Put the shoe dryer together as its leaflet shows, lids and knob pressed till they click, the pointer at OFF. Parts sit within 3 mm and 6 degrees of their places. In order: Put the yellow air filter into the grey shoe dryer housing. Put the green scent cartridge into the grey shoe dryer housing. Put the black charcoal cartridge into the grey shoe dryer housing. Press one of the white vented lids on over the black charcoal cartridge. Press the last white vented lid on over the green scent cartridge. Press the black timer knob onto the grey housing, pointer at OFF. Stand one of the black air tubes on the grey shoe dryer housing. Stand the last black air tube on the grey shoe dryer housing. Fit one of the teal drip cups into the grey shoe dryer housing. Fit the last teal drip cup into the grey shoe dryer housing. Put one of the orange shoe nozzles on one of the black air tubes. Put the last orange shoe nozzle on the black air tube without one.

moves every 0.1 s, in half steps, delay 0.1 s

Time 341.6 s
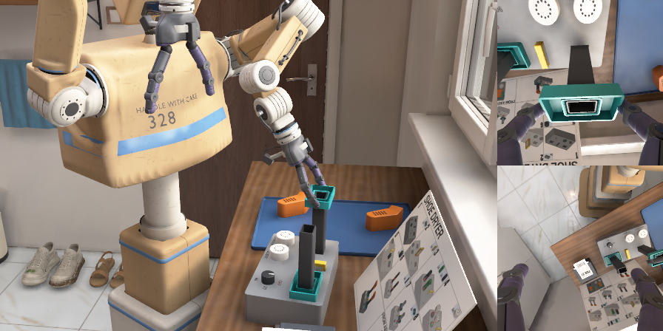C522 R470565497500600500565500576126t500426646i500574647e420508521 L542639551546588486529500596085t500553646i500451646e531543594

hold
hold
hold
L500496504
L501496506
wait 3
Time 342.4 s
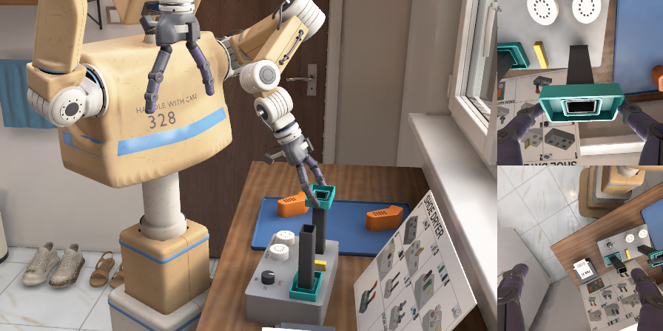C522 R470565497500600500565500576126t500426646i500574647e420508521 L542639551546588486529500596085t500553646i500451646e532543594

L498528501
L498558501
L498572501
L498572501
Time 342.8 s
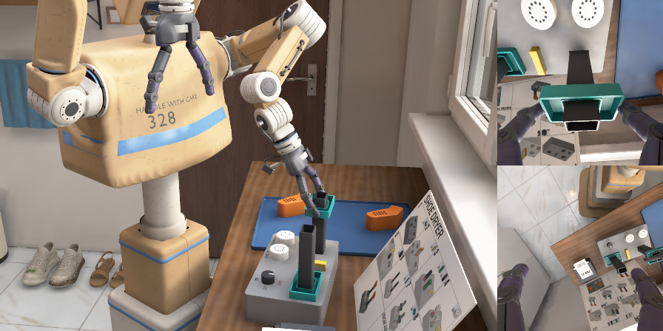C522 R470565497500600500565500576126t500426646i500574647e420508521 L542647551546588487529500596085t500553646i500451646e532547592

L498570504e511566482
L498570504500500500500e510570485
L499570503e510572490
L498566501e510574494
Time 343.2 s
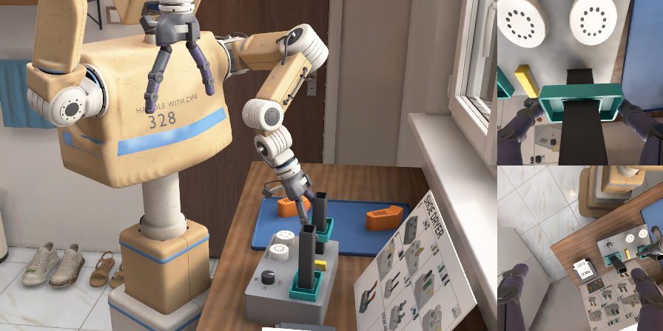C522 R470565497500600500565500576126t500426646i500574647e420508521 L542663551546588487528499596085t500553646i500451646e534561588

L497546502e509554499
L498524504
L499510503
L499508503
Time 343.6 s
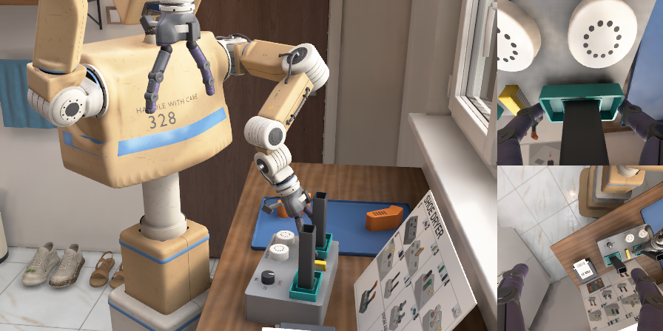C522 R470565497500600500565500576126t500426646i500574647e420508521 L542672551546588487528499596085t500553646i500451646e535572587

L499504503
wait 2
Lt500483500i500525497
Lt500494500i500509500
Lt500501500i500499500
Lt500503500i500497500
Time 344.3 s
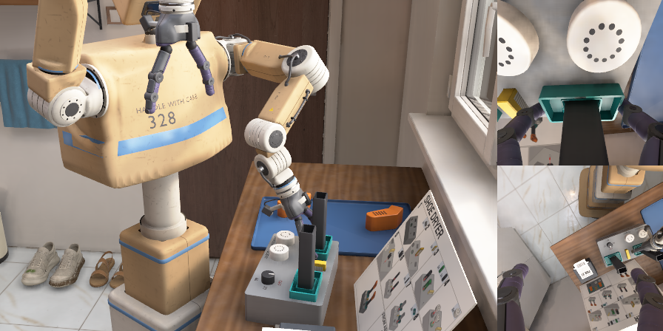C522 R470565497500600500565500576126t500426646i500574647e420508521 L542673551546588487529500596087t500554646i500450646e535573587

Lt500505500i500495500
Lt500509500i500489500
Lt500506500i500491500
Lt500502500i500495500
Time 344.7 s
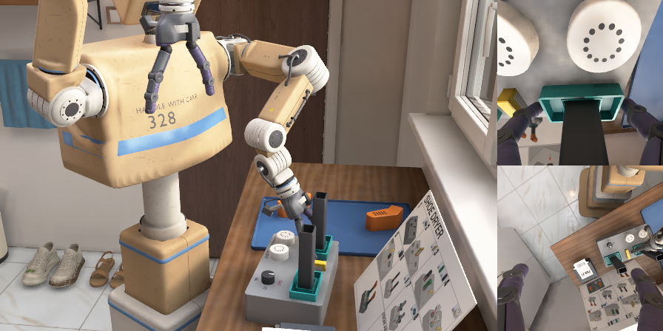C522 R470565497500600500565500576126t500426646i500574647e420508521 L542673551546588487529500596102t500561646i500443647e535573587

hold
Lt500498500
L499494503
L495478503
L489456504t500493500i500506500
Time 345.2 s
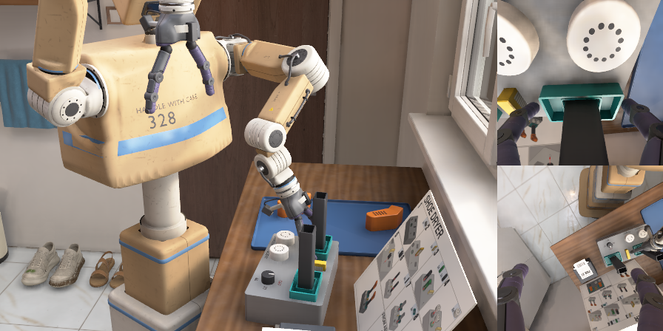C522 R470565497500600500565500576126t500426646i500574647e420508521 L542673551546588487529500596104t500561646i500440647e535573587

L482426508t500488500i500512500
L475404510500498500500i500512500e488416507
L476390511500496500500t500493500i500512500e476396511
L483382514501492502500t500496500i500512500e472384523
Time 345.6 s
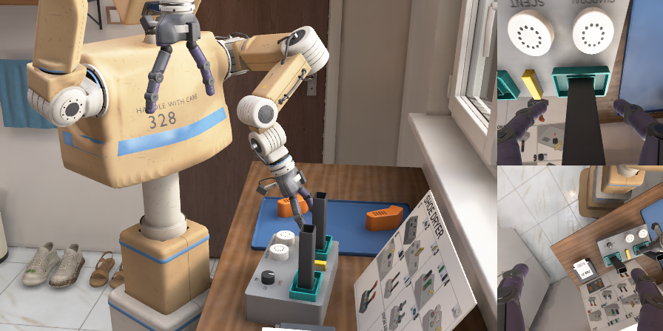C522 R470565497500600500565500576126t500426646i500574647e420508521 L538656552545588486528500596082t500550646i500451647e534562588

L505386525500488504500t500496500i500512500e491394544
L533394537501486506500t500494500i500505500e506402566
L564426551501484506500t500492500i500505500e531432577
L587460563501482506500t500492500i500503500e550468579
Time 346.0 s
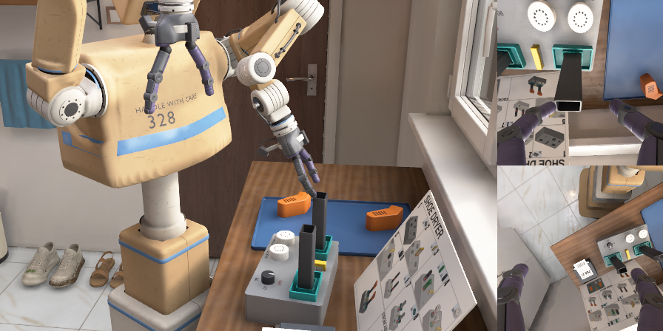C522 R470565497500600500565500576126t500426646i500574647e420508521 L541634558544589490520501598066t500544646i500461647e532539597

L595494568501482506500t500499500i500507499e569506576
L596516570501480506500t500490499i500521496
L591534570500480504500t500496500i500505500
L585544571500480504500t500485498i500514497
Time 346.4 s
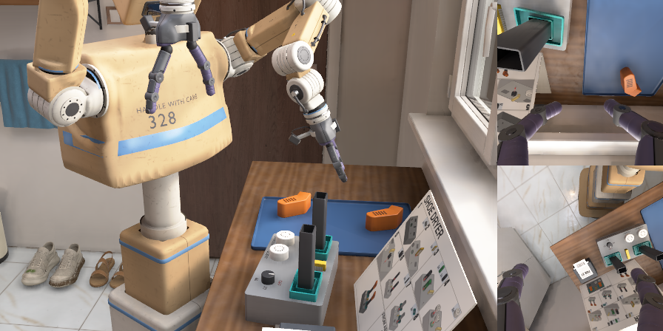C522 R470565497500600500565500576126t500426646i500574647e420508521 L561635572540591496506502600046t500536646i500473645e544538613

L578552571500482504500t500502501i500489502e558558561
L572558569500482504500e553566560
L567564572499480503500t500507501e546572559
L564570574499480503500e538576559
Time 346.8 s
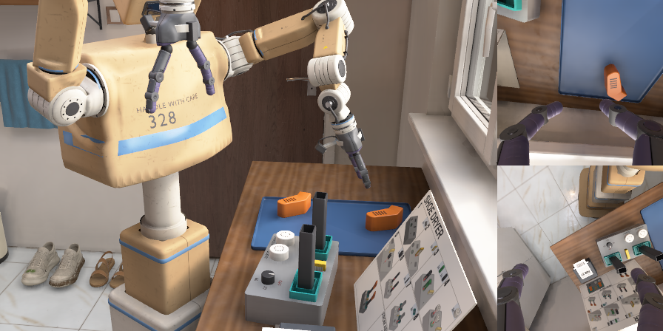C522 R470565497500600500565500576126t500426646i500574647e420508521 L577647587537593502493501600050t500534646i500468646e556549627

L557574571501482502500e531580558
L550576570501484502500e523578552
L541576567501486502500e515574547
L534572559500488500500e510568541
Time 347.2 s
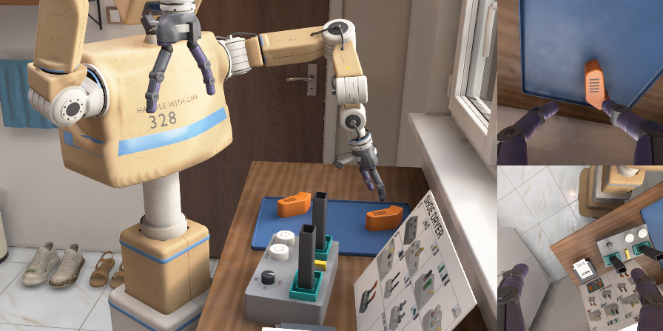C522 R470565497500600500565500576126t500426646i500574647e420508521 L589663602534594507480500598054t500536646i500465647e563565639

L522560543500490500500e504558528
L511540524e502538515
L503520510
hold
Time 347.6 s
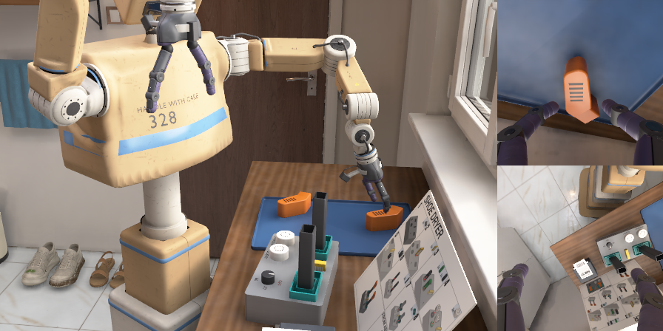C522 R470565497500600500565500576126t500426646i500574647e420508521 L594675611533594509474499597054t500536646i500465647e564576646

hold
L496496500
L497498499
L501510497
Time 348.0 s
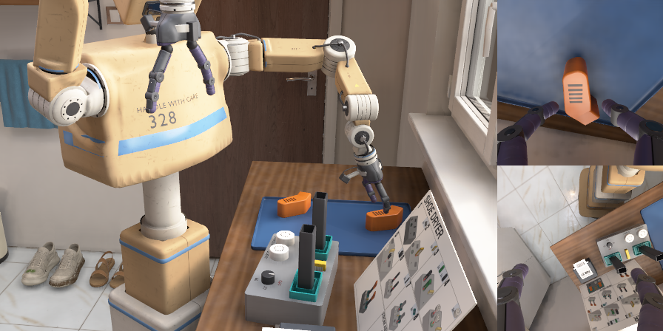C522 R470565497500600500565500576126t500426646i500574647e420508521 L594676611533594509474500597054t500536646i500465647e564577646

L503522494
L506534494499500498500
L505540497
L503534501
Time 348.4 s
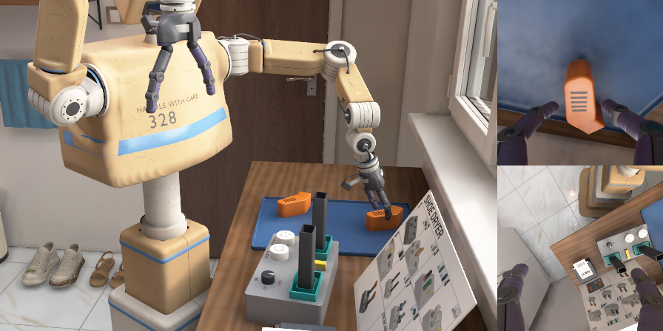C522 R470565497500600500565500576126t500426646i500574647e420508521 L596682610533594509474500597054t500536646i500465647e564580644

L501526502t500494500i500506500
L500514500t500488500i500512500
L498506501t500488500i500512500
L497500499t500488500i500512500
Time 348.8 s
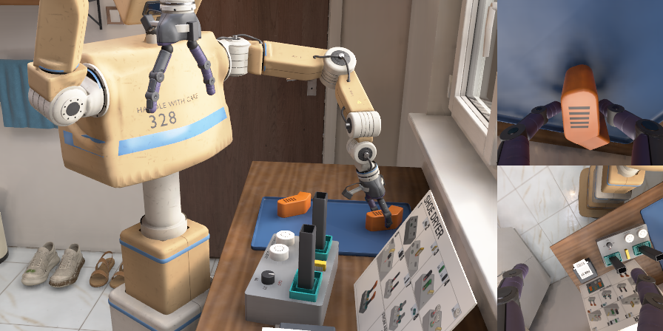C522 R470565497500600500565500576126t500426646i500574647e420508521 L597687610533594509474500597040t500528646i500471647e564584643

Lt500495498i500507498
Lt500485494i500524491
Lt500475488i500538481
Lt500471487i500541479
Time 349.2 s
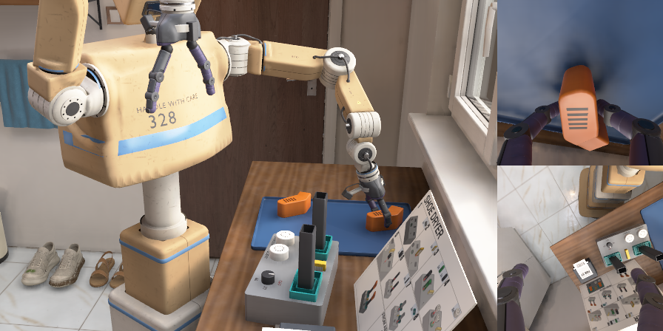C522 R470565497500600500565500576126t500426646i500574647e420508521 L597688610533594509474500597035t500526646i500474647e564585643

Lt500471487i500541479
hold
L495494499
hold
hold
